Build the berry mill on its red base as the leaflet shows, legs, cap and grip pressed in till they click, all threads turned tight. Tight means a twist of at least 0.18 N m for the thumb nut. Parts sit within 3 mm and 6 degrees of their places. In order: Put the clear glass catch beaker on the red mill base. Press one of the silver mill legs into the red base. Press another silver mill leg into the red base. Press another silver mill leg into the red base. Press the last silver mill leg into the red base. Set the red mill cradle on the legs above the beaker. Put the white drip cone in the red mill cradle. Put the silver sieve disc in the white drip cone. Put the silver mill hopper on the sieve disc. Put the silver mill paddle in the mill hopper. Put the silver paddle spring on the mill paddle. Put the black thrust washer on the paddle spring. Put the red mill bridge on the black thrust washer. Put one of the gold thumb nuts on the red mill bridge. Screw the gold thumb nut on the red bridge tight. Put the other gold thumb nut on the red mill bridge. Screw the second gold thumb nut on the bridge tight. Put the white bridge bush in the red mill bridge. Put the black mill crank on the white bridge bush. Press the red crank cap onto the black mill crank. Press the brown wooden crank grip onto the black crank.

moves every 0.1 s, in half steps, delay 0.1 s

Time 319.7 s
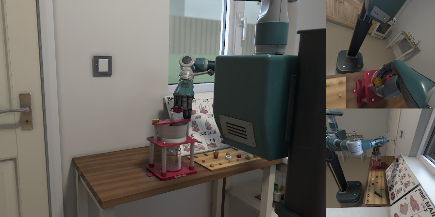C510 R526555525502600500481500402020t515529625i524564626m507564626r490540566l478539560e602509525

Rt501510497i499499499m500497498r500500499l501500499
Rt502515495i499495498m499494497r500500497l501500497
Rt501512496
R499498496500514500500t501509498i499495499r500500497
R501500496502554500500r500500497l501501497
R501500496502592502500e585496488
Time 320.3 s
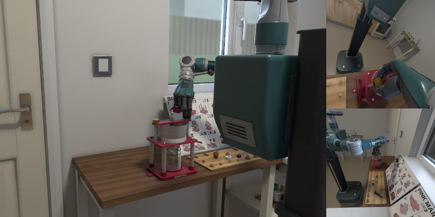C510 R526555525502600500478501402019t515531624i524565625m506564625r490540563l479539557e603509525

R504498497500610502500t501511497r500500497
R504498497500612502500t501513496i499495498r500501497l500500498
R503500495500612502500t501514496i499494498m500493497l500500498e585480472
R501500494500608502500r500501497l500500498e570460471
R501498494500598502500i499493498l500501498
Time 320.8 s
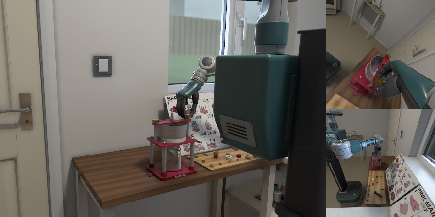C510 R526556525502600500411502455018t514532624i523565625m506564625r490541559l479540553e625507520

R499498494500588502500r500501498
R499498494500584500500m500492497e514466488
R497498494500582500500e497458492
R497500494502582500500t503513496r499502499l500501500
R497498494502586500500e466466505
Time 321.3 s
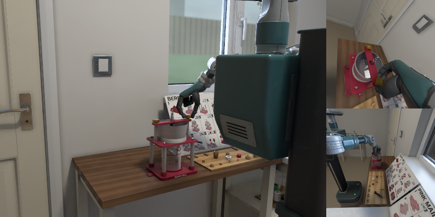C510 R527556524501600499405501531018t513531624i523565625m506564625r490542556l479541551e631497516

R497498494502592500500
R495500497500600498500
R495500497500606498500e404468517
R495498497502612498500
R495498497502614498500e382472509
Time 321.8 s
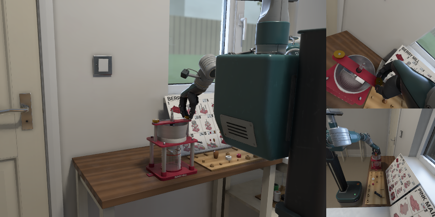C510 R526556524500600499458501591018t514531624i523564625m506564625r490543556l478542551e617489519

R493500497502616498500
R495500497500616498500e390482495
R495500497499602496500e405476487
R497498496501562496500
R497498496502524498500
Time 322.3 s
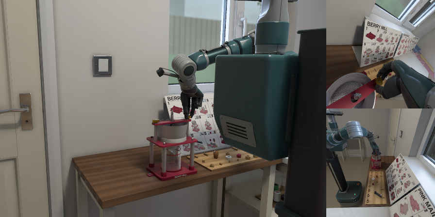C510 R526556524499600500551500586018t514532624i523565625m506564625r490543556l478542551e590484519

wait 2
Rt502508498i499496499m500495498
Rt500502500i500499500m500499500
Rt500499500i500501500m500501500
Rt500499500i500501500m500501500
Rt500498500i500502500m500502500
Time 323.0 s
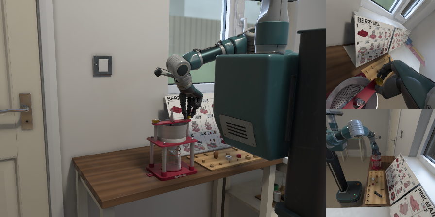C510 R526555524500600501559499581021t514530624i524566625m506566626r490543556l478542551e587483518

Rt500497500i500502500m500502500
Rt500494500i500505500m500504500r500499502l500499501
Rt501494500i500504500m500504499r501496503l500500503
Ri500502500m501502499r500499505l500499504
Ri500499500r500499503l501497504
R500500498500488500500r500501505l501498505
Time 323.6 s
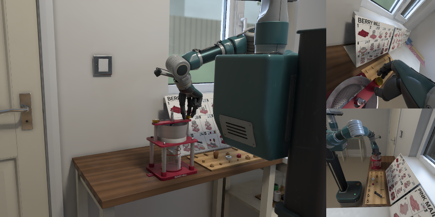C510 R525555524500600501559499581033t514524624i524571625m506571625r490540559l478541554e587483518

R500500498500448500500r500499505
R501498496500408500500e575494502
R503498495500388500500r500500502l500500502
R503498495500386502500r500500501e611510497
R502500498500386502500r500500501
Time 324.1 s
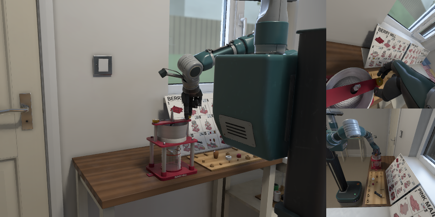C510 R526555524501600500511500599032t514523624i524570625m507571625r490540565l478539559e599482518

R502498498502388502500
R502498498502392502500e605536485
R502498498500398502500e586522480
R500498498500408502500
R500498500500416502500
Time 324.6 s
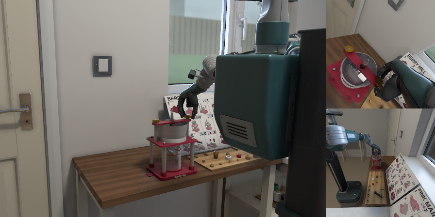C510 R526556524501600500426501567032t514523624i524570625m507571625r490540566l478539560e625488516

R500500500500422500500
R500498500500424500500
R498498500500424502500e506554511
R500498500500422502500e495578519
R500500500500412500500e474590526
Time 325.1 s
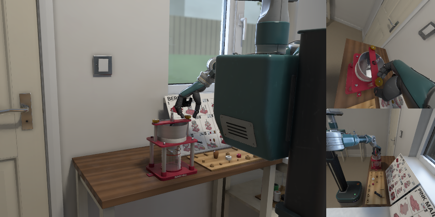C510 R526556524501600500400501504032t514523624i524570625m507571625r490540566l478539560e631496516

R500500500500400498500
R496502499500392498500
R496500499500388500500
R495500497500386500500e397512525
R495500497500388498500
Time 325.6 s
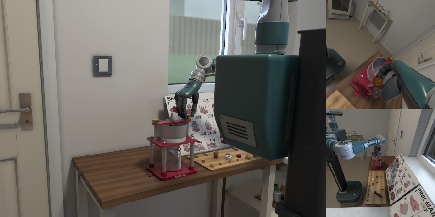C510 R526556525501600500432501427032t514523624i524570625m507571625r490540566l478539560e617511522

R497498496502420498500
R500500498502462498500
hold
hold
hold
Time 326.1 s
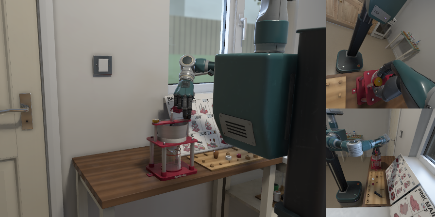C510 R526556525501600500481500402032t514523624i524570625m507571625r490540566l478539560e603512525

hold
hold
hold
R499498496t501502500i500499500m500499500
R499498496500508500500t501507500i500493500m500493500
R499498496500544500500t501511500i500489500m500489500e540496496
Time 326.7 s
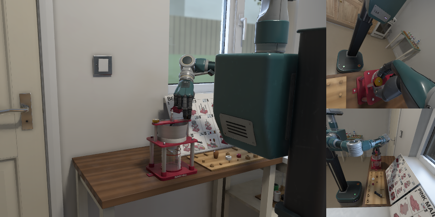C510 R526556525502600501481501402032t514523624i524570625m507571625r490540566l478539560e603511525

R501500496500584500500t500504500i500498500m500499500l501500499
R504498497500608502500t501508498i499497499m499499499r500500498l501500498e600492482
R504500497500614502500t503513496i499496498m499497498r500500497l501500497
R501498496500612502500m499494498
R499498494500608502500t502511497i499492498m500492498r500500497l501500497e573468472
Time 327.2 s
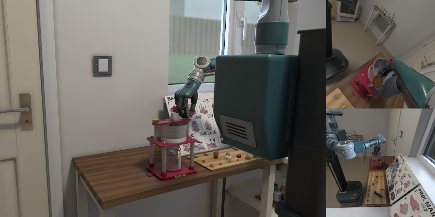C510 R526556525502600500424501435019t515531624i524565625m506566625r490540564l479539558e620510522

R499498494500600502500r500500497
R499498494500592502500l501500498e535454478
R499498494500586502500t502512497r500500497l500500498
R499498494502584500500
R497498494502584500500r500501497l500500498e486468500
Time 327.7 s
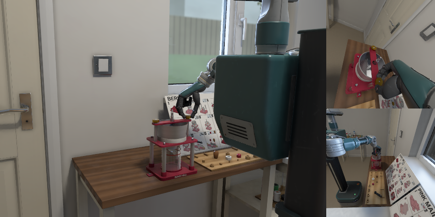C510 R526556524501600499401501514018t515531624i524564625m506565625r490540560l479539555e632501516

R497498494502588500500
R497498494500596500500e447468512
R495498495500604500500m500493497r499501498l500501499
R495498497502610500500
R495498497502612500500e389470516
